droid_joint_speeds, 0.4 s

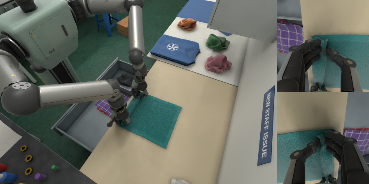R joints 99 19 -121 90 -61 10 -19, 546 -100 808, -1 3 -100, -100 0 1, 10, tips 0 -15 145, 23 15 147, 0 13 146, -23 15 147. L joints 100 19 -123 91 -60 11 -18, 543 104 808, -3 -2 -100, 100 0 -3, 11, tips 0 16 145, 23 -14 146, 0 -13 146, -23 -13 146. Torso joints 692. Base. Camera 832 -357 1592, -32 49 -81, 87 49 -4

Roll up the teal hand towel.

[0.01, 0.07, -0.01, 0.24, 0.10, -0.39, 0.13, 0.85, 0.000, -0.008, 0.001, 0.000, 0.011, -0.001, 0.000, 0.013, 0.001, 0.000, 0.012, -0.001, 0.02, 0.07, -0.01, 0.23, 0.08, -0.39, 0.14, 0.85, 0.000, 0.005, -0.001, 0.000, -0.014, -0.002, 0.000, -0.014, -0.001, 0.000, -0.016, -0.002, 0.000, 0.000, 0.000, 0.000]
